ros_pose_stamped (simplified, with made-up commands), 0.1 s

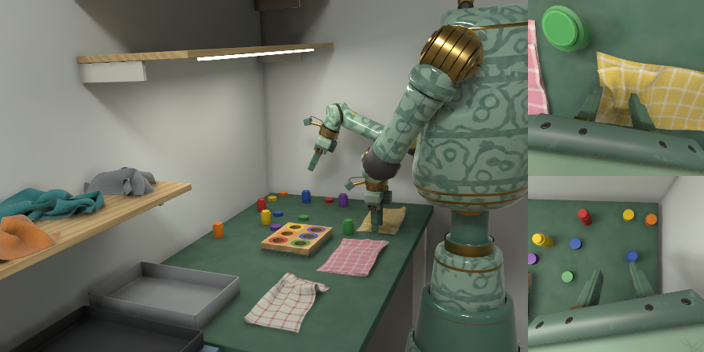R 554 -285 159, 47 0 -88, 22 -97 12, 45. L 280 -118 15, 0 -7 -100, -1 -100 7, 44. Base. Camera -101 1443 579, 43 -87 -24, -90 -43 -5
right_pose: {position: {x: 0.5543, y: -0.2852, z: 0.1587}, orientation: {x: 0.962, y: 0.124, z: 0.242, w: 0.029}}
right_gripper: {position: 0.0450}
left_pose: {position: {x: 0.2803, y: -0.1184, z: 0.0152}, orientation: {x: 0.999, y: -0.003, z: 0.002, w: 0.035}}
left_gripper: {position: 0.0444}
base: {forward: 0.0000, left: 0.0000, turn_left: 0.000}

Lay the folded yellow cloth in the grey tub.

right_pose: {position: {x: 0.5548, y: -0.2855, z: 0.1585}, orientation: {x: 0.962, y: 0.124, z: 0.242, w: 0.029}}
left_pose: {position: {x: 0.2805, y: -0.1203, z: 0.0119}, orientation: {x: 0.999, y: -0.003, z: 0.001, w: 0.044}}
left_gripper: {position: 0.0364}
base: {forward: 0.0000, left: -0.0002, turn_left: 0.000}
